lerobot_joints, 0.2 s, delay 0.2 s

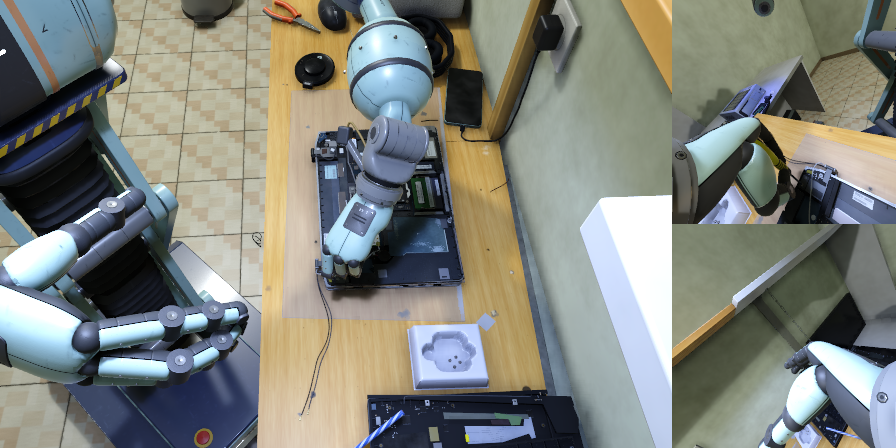R joints 63 36 -30 127 -118 72 -74, 506 -37 492, 7 94 -32, 99 -10 -8, 96, tips 15 -12 123, 21 106 124, 4 106 125, -13 107 122. L joints 47 62 -62 111 92 -56 -43, 444 215 76, 0 0 -100, -18 98 0, 0, tips 18 -34 106, 19 -56 108, 6 -44 66, -10 -41 57. Torso joints 489. Camera 707 -103 814, -36 41 -84, 74 67 1
{"right_j1.pos": 62.8, "right_j2.pos": 36.2, "right_j3.pos": -29.7, "right_j4.pos": 126.6, "right_j5.pos": -118.2, "right_j6.pos": 71.6, "right_j7.pos": -74.0, "right_grip.pos": 100, "right_thumb_x.pos": 14.9, "right_thumb_y.pos": -12.0, "right_thumb_z.pos": 123.1, "right_index_x.pos": 21.1, "right_index_y.pos": 105.6, "right_index_z.pos": 124.2, "right_middle_x.pos": 3.9, "right_middle_y.pos": 106.3, "right_middle_z.pos": 125.3, "right_ring_x.pos": -12.5, "right_ring_y.pos": 106.7, "right_ring_z.pos": 121.6, "left_j1.pos": 46.6, "left_j2.pos": 62.2, "left_j3.pos": -62.4, "left_j4.pos": 111.1, "left_j5.pos": 91.9, "left_j6.pos": -56.2, "left_j7.pos": -42.9, "left_grip.pos": 0, "left_thumb_x.pos": 17.9, "left_thumb_y.pos": -34.4, "left_thumb_z.pos": 105.8, "left_index_x.pos": 18.7, "left_index_y.pos": -55.6, "left_index_z.pos": 107.7, "left_middle_x.pos": 6.4, "left_middle_y.pos": -43.7, "left_middle_z.pos": 65.5, "left_ring_x.pos": -10.0, "left_ring_y.pos": -41.3, "left_ring_z.pos": 57.3, "t1.pos": 488.7}

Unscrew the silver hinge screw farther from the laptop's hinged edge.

{"right_j1.pos": 62.8, "right_j2.pos": 36.1, "right_j3.pos": -29.7, "right_j4.pos": 126.5, "right_j5.pos": -118.2, "right_j6.pos": 71.6, "right_j7.pos": -74.1, "right_grip.pos": 100, "right_thumb_x.pos": 14.9, "right_thumb_y.pos": -12.0, "right_thumb_z.pos": 123.1, "right_index_x.pos": 21.1, "right_index_y.pos": 105.6, "right_index_z.pos": 124.3, "right_middle_x.pos": 3.9, "right_middle_y.pos": 106.3, "right_middle_z.pos": 125.3, "right_ring_x.pos": -12.6, "right_ring_y.pos": 106.7, "right_ring_z.pos": 121.6, "left_j1.pos": 40.1, "left_j2.pos": 66.2, "left_j3.pos": -61.2, "left_j4.pos": 123.3, "left_j5.pos": 56.3, "left_j6.pos": -48.8, "left_j7.pos": 13.7, "left_grip.pos": 0, "left_thumb_x.pos": 18.5, "left_thumb_y.pos": -39.7, "left_thumb_z.pos": 103.1, "left_index_x.pos": 19.9, "left_index_y.pos": -49.8, "left_index_z.pos": 104.4, "left_middle_x.pos": 6.5, "left_middle_y.pos": -44.7, "left_middle_z.pos": 62.7, "left_ring_x.pos": -10.0, "left_ring_y.pos": -42.9, "left_ring_z.pos": 55.8, "t1.pos": 488.6}
